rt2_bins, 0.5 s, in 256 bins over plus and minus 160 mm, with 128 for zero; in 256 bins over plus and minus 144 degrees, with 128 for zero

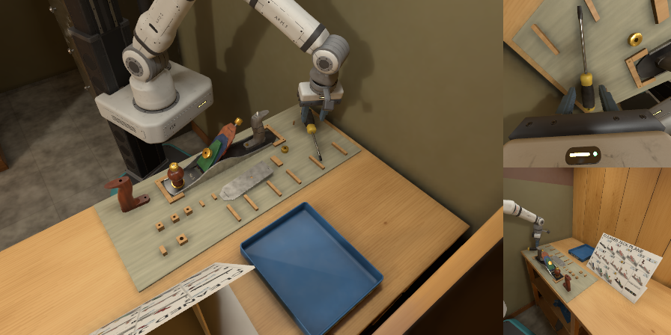R 611 122 882, -11 13 -99, -74 -67 0, 44. Camera 893 -594 1510, -38 54 -75, 81 58 1

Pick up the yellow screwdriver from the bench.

0 107 152 126 125 125 128 153
